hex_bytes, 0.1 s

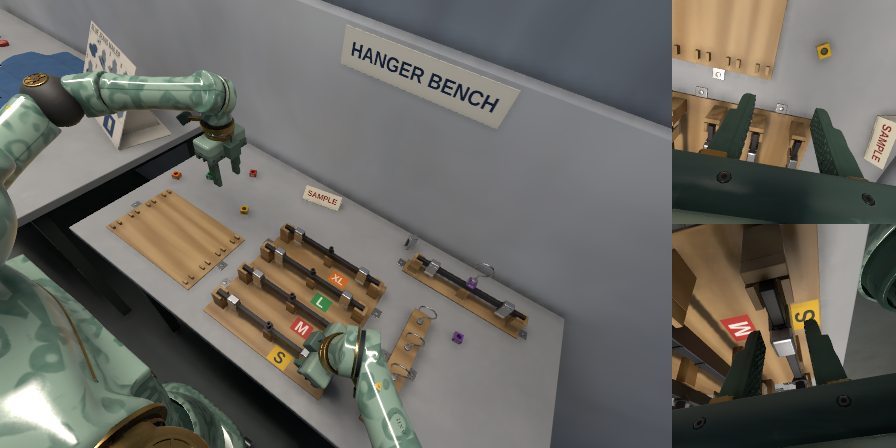R 30 682 203, -37 90 24, -54 1 -84, 36. L -200 539 581, 1 100 -1, 54 0 84, 50. Base. Camera 751, 11 76 64, 99 -14 0

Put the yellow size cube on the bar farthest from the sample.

7BB7FA763800800800ABC82987A89580180D6FB8B3800800800
